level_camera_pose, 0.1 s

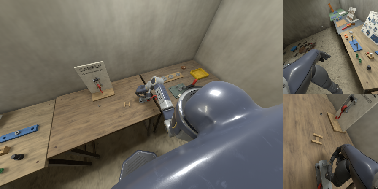R -6 667 481, 1 100 0, -94 0 34, 5, tips 18 32 106, 18 60 108, 6 44 64, -10 42 57, -21 41 52. L -568 293 -109, -21 97 15, 82 9 57, 96, tips 15 12 123, 21 -106 124, 4 -106 125, -13 -107 122, -28 -104 102. Base. Head -36 53. Camera 1543, 0 80 61, 100 0 0
R499667370501600500406500534005t500500500i500500500m500500500r500500500l500500500 L358573223479597515582509557096t500500500i500500500m500500500r500500500l500500500 B500500500 E500500

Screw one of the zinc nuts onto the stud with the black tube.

R499667370501600500406500534000t500502498i500496498
